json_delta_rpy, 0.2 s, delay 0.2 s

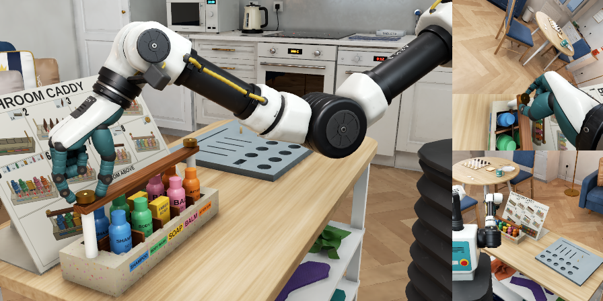R 702 -164 157, -1 0 -100, 95 31 -1, 15, tips 17 27 124, 15 69 125, 7 45 70, -10 41 62, -22 41 56. Base. Camera 655 492 429, -23 -92 -32, -97 24 -1

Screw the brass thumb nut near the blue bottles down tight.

{"arm": {"grip": 0.08, "thumb": {"thumb_x": -8.1, "thumb_y": 6.2, "thumb_z": 0.1}, "index": {"index_x": 8.6, "index_y": -5.9, "index_z": 0.1}}}
